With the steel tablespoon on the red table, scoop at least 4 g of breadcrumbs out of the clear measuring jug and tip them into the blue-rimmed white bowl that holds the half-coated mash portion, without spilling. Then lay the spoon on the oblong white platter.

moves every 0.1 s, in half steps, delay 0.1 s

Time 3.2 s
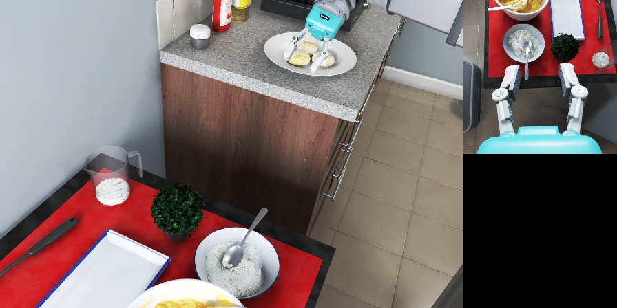C541 R536587418453559434414485548040e576558432

R497488486479514487500
R498492492488510491500
R500496496494506497500
hold
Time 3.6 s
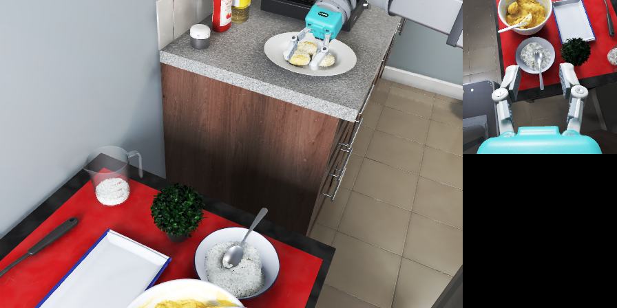C541 R535585416452555432418500558040e576558431

hold
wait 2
R500504500
R500510500
R500518500e498518501
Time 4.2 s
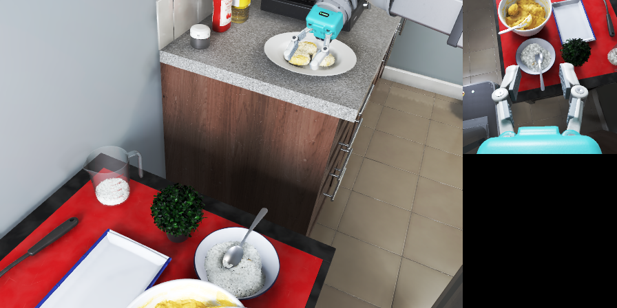C541 R535586416451554432419500558040e576559430

R499526498e498526501
R499532498e498532501
R500540500e498538501
R500546500e498544501
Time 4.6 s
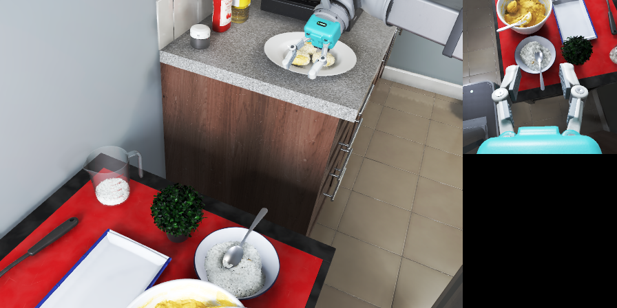C541 R535590416451554432419500558040e576564430

R500552500e497546499
R500556500e496544497
R500558500e496544497
R500556500e497544499
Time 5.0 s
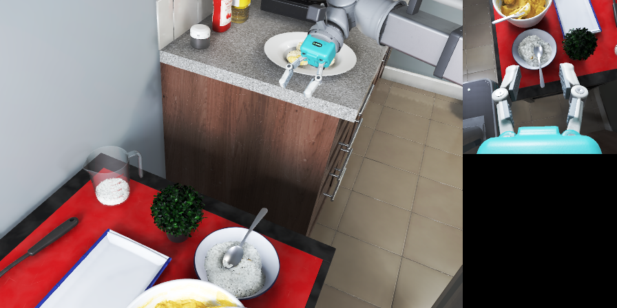C541 R535601416452556432419500558040e576574430

R500552500e498544501
R500552500e498544501
R500552500e498544501
R500552500e498544501
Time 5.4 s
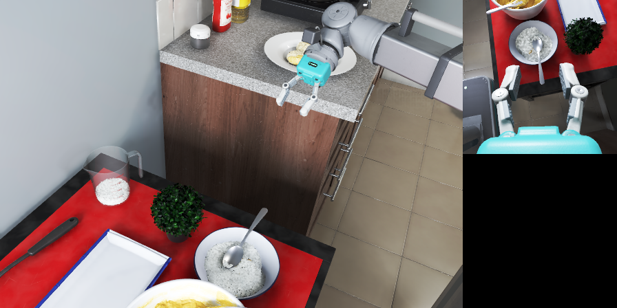C541 R535612416452556433419500558040e576586430

R500552500e498544501
R500552500e498544501
R499552498e497544499
R499552498e497544499
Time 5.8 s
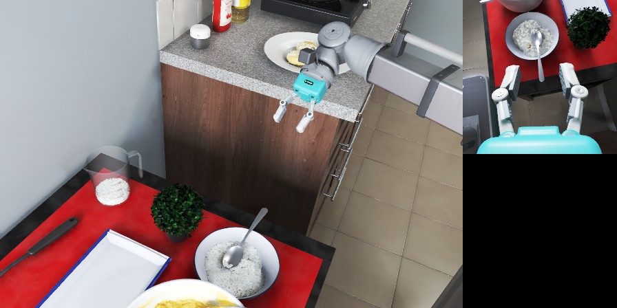C541 R535622416452556433419500558040e576596430

R500552500e498544501
R500550500e498544501
R500550500e498544501
R500552500e498544501
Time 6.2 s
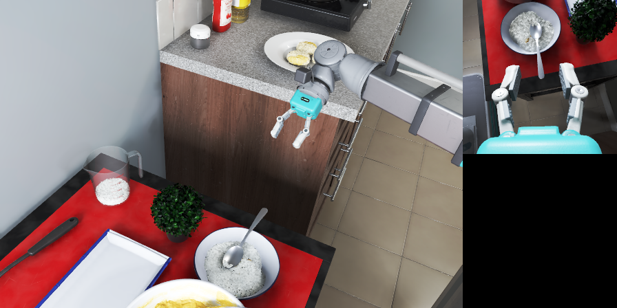C541 R535632416452556433419500558040e576606430

R500552500e498544501
R500552500e498544501
R500552500e498544501
R500550500e498544501
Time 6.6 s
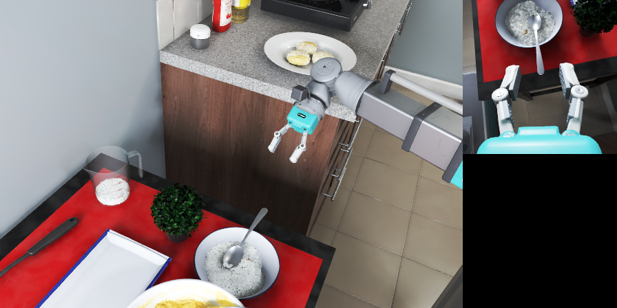C541 R535642416452556433419500558040e576616430

R500552500e498544501
R500552500e498544501
R500552500e498544501
R500552500e498544501
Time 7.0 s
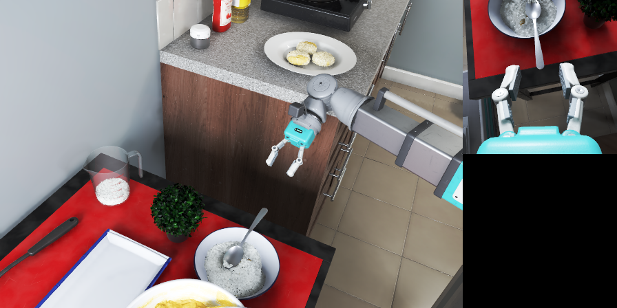C541 R535651416452556433419500558040e576624430

R500552500e498544501
R500552500e497544499
R500550500e498544501
R500552500e498544501
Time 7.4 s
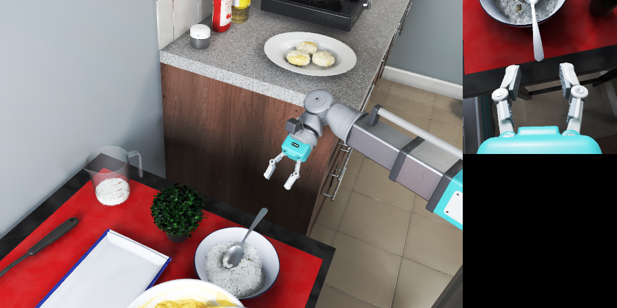C541 R535661416452556433419500558040e576634430

R500550500e498544501
R500546500e498544501
R500538500e501544502
R500528500e501532502
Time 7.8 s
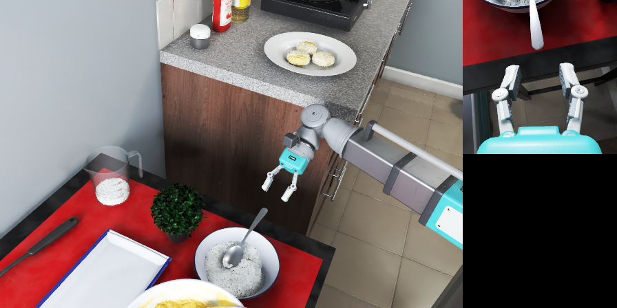C541 R535671416452555432419500558040e576644430

R500518500e500520500
R502510499e500510500
hold
R500502500
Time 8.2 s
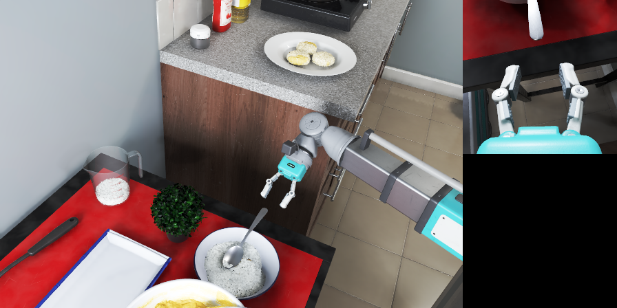C541 R535675416451554432419500558040e576649430

hold
hold
R499500498
R497500495500498500500
R495500491
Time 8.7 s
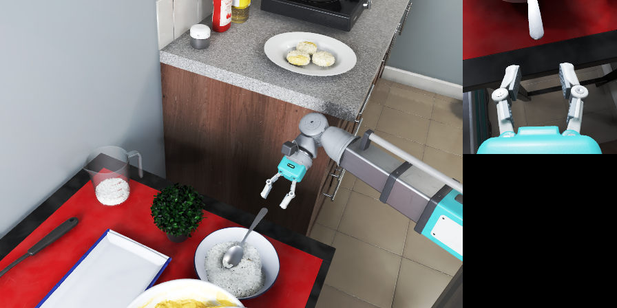C541 R535675416451555432418500558040e576649430

R490500485500496500500
R483498477498496501500
R478498469498494501500
R478498464500494500500
